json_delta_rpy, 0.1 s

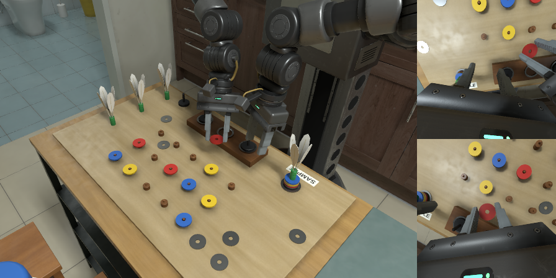R 538 76 86, 30 30 -90, 70 -71 0, 36. L 503 189 124, 15 -4 -99, -26 -97 0, 50. Base. Camera 969 605 648, -47 -61 -64, -79 61 0

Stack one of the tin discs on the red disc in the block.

{"right": {"position": {"x": -18.1, "y": 10.0, "z": 3.2}, "grip": 0.29}, "left": {"position": {"x": 11.1, "y": 26.2, "z": -1.6}, "rotation": {"roll": -0.4, "pitch": -0.7, "yaw": 0.0}}}
